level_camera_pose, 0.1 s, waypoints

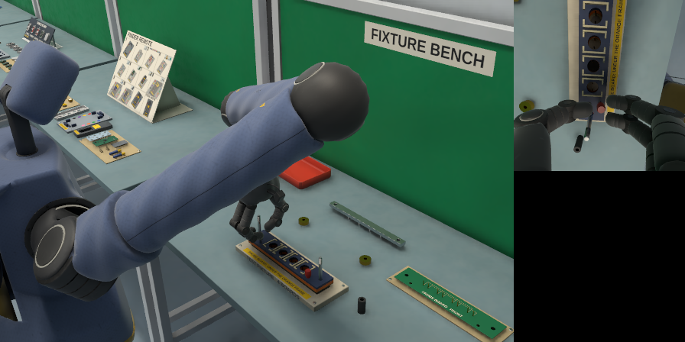R -33 851 1203, 0 100 0, -80 0 -60, 19, tips 0 -21 158, 15 19 160, -15 21 160. Base. Camera 927, -3 49 87, 100 5 0
R492713551500600500420500440019t500500500i500500500m500500500 B500500500

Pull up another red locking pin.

R493707550501600500420501440020i500500499 B500501500
